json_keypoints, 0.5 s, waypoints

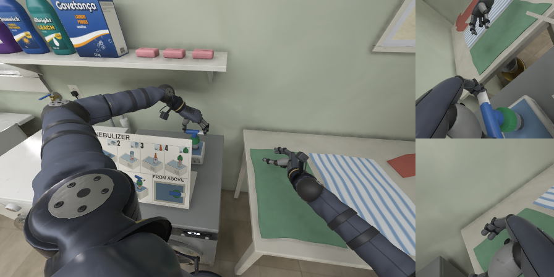R 626 139 154, 15 88 -45, 99 -17 0, 69, tips 15 5 124, 24 88 125, 6 88 125, -10 40 66, -21 39 60. L 490 478 188, 13 9 -99, -58 82 0, 84, tips 15 2 125, 24 -97 125, 6 -98 125, -10 -43 56, -22 -42 51. Base. Head 42 42. Camera 111 55 647, 55 50 -67, 67 -74 0
{"right": {"points": [607.4, 33.7, 207.9, 582.2, 146.9, 153.9, 669.7, 131.7, 154.1], "thumb": [15.2, 4.6, 124.2], "index": [23.9, 88.3, 125.1], "middle": [6.1, 88.5, 124.7], "ring": [-10.1, 40.3, 66.2], "little": [-21.4, 38.8, 59.6]}, "left": {"points": [475.1, 467.8, 306.8, 460.1, 520.7, 188.1, 520.2, 435.6, 188.3], "thumb": [15.0, 1.7, 124.6], "index": [23.6, -97.4, 125.4], "middle": [6.2, -97.6, 125.5], "ring": [-9.7, -42.6, 56.2], "little": [-22.0, -41.9, 51.2]}, "base": [0.0, 0.0, 0.000], "head": [0.731, 0.732]}

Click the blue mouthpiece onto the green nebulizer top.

{"right": {"points": [607.9, 34.6, 207.4, 582.7, 147.8, 153.3, 670.5, 132.4, 153.4], "thumb": [15.8, 3.8, 123.8], "index": [23.9, 87.5, 124.9], "middle": [6.1, 87.9, 124.7], "ring": [-10.1, 40.4, 65.9], "little": [-21.1, 38.8, 59.5]}, "left": {"points": [475.6, 468.6, 287.3, 464.3, 515.4, 168.6, 516.3, 443.0, 168.6], "thumb": [17.3, -37.1, 121.6], "index": [22.6, -76.5, 126.2], "middle": [6.2, -78.9, 124.4], "ring": [-9.9, -42.0, 56.6], "little": [-21.3, -41.1, 51.6]}, "base": [0.0, 0.0, -0.001]}
